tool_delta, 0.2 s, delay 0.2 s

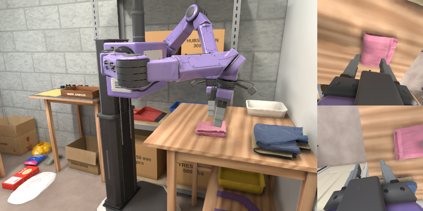R 213 272 743, -13 99 4, 28 -1 96, 58. L 242 310 960, -2 100 -8, -28 -8 -96, 61. Base. Camera 393, 0 28 96, 100 1 0

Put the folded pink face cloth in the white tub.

R500501500 L506479529491500500500 B500500500
